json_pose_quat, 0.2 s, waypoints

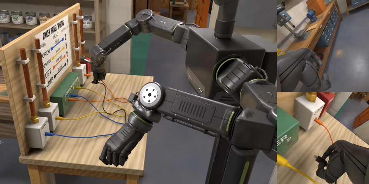R 500 -457 77, 20 26 -94, -28 -91 -31, 2, tips 15 28 90, 15 48 92, 5 37 53, -8 36 47, -18 35 43. L 461 330 244, 6 -11 -99, -87 -50 0, 13, tips 14 -21 90, 14 -58 92, 5 -37 62, -8 -34 55, -18 -33 50. Base. Camera 511 858 735, -17 -86 -47, -99 17 4
{"right": {"position": [0.500, -0.457, 0.077], "rotation": [0.148, -0.974, 0.154, -0.077], "gripper": 0.002, "thumb": [0.015, 0.028, 0.090], "index": [0.015, 0.048, 0.092], "middle": [0.005, 0.037, 0.053], "ring": [-0.008, 0.036, 0.047], "little": [-0.018, 0.035, 0.043]}, "left": {"position": [0.461, 0.330, 0.244], "rotation": [0.033, 0.864, -0.500, 0.052], "gripper": 0.013, "thumb": [0.014, -0.021, 0.090], "index": [0.014, -0.058, 0.092], "middle": [0.005, -0.037, 0.062], "ring": [-0.008, -0.034, 0.055], "little": [-0.018, -0.033, 0.050]}, "base": [0.000, 0.000, 0.000]}

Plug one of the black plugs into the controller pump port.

{"right": {"position": [0.540, -0.467, 0.062], "rotation": [0.146, -0.976, 0.142, -0.071], "gripper": 0.000, "thumb": [0.017, 0.047, 0.079], "index": [0.019, 0.030, 0.079], "ring": [-0.009, 0.035, 0.047]}, "left": {"position": [0.462, 0.330, 0.243], "gripper": 0.014, "thumb": [0.014, -0.021, 0.091], "index": [0.014, -0.059, 0.091]}}
